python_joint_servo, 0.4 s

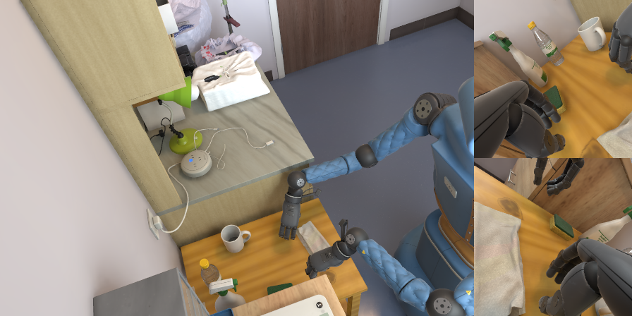R joints 45 20 -11 76 51 -69 -57, 673 -253 549, 16 -3 -99, 55 84 6, 30, tips 17 23 123, 26 70 124, 6 70 125, -15 71 121. L joints 80 7 -86 82 21 -74 78, 648 -45 602, 9 -1 -100, -99 8 -10, 19, tips 17 -29 123, 25 -64 125, 6 -65 124, -14 -64 121. Torso joints 133. Camera 858 520 1914, -5 -67 -74, -94 28 -19
right.servo_j([0.782, 0.353, -0.184, 1.328, 0.894, -1.207, -1.002])
right.gripper.move(0.030)
right.move_thumb(0.017, 0.023, 0.123)
right.move_index(0.026, 0.070, 0.124)
right.move_middle(0.006, 0.070, 0.125)
right.move_ring(-0.015, 0.071, 0.121)
left.servo_j([1.391, 0.128, -1.505, 1.434, 0.362, -1.283, 1.359])
left.gripper.move(0.019)
left.move_thumb(0.017, -0.029, 0.123)
left.move_index(0.025, -0.064, 0.125)
left.move_middle(0.006, -0.065, 0.124)
left.move_ring(-0.014, -0.064, 0.121)
torso.move(0.133)

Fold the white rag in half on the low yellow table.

right.servo_j([0.678, 0.321, -0.137, 1.492, 0.683, -1.165, -0.647])
right.move_thumb(0.017, 0.024, 0.123)
right.move_index(0.025, 0.070, 0.124)
left.gripper.move(0.018)
left.move_middle(0.006, -0.065, 0.125)
